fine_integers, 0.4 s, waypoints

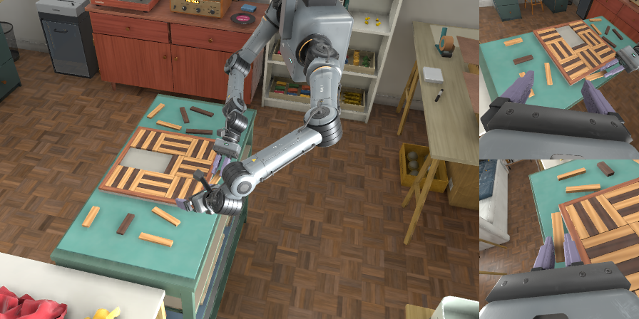R 394 308 77, 42 69 -59, 85 -52 0, 22. L 499 548 215, 41 -71 -57, -87 -50 0, 94. Base. Camera 533 1510 1234, -13 -73 -67, -99 15 4
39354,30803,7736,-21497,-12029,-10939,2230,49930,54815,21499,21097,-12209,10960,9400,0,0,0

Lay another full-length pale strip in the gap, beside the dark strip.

50004,20213,8827,-21003,-13203,-10041,1731,49937,54795,21489,21098,-12207,10960,9400,17,-6,0
